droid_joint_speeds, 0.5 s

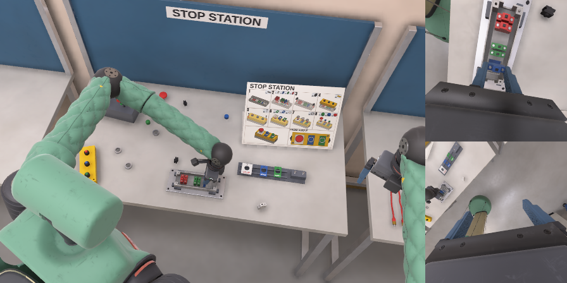R joints 129 75 -97 107 -71 116 -145, 605 -534 649, 0 0 -100, 0 -100 0, 110. L joints 78 27 -105 109 -101 88 23, 614 25 72, -12 23 -97, 88 47 0, 35. Torso joints 839. Base. Camera 1 -429 1525, 45 31 -84, 59 -80 2

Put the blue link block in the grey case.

[0.00, 0.00, 0.00, 0.00, 0.00, 0.00, -0.01, 0.00, -0.04, -0.02, -0.02, -0.04, -0.04, -0.02, -0.01, 0.78, 0.000, 0.000, 0.000, 0.000]
